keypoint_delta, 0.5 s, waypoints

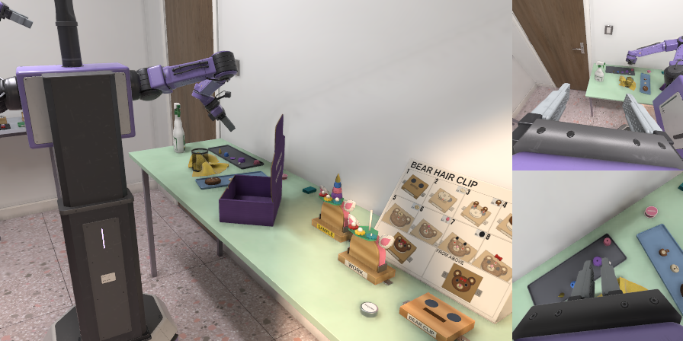R -112 469 1887, 61 79 8, 13 1 -99, 17. L -889 9 1714, 68 47 56, 57 15 -81, 94. Base. Camera 647, 0 34 94, 100 0 0

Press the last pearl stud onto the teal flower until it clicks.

R513619473499500501500500501 L500500500 B500500500
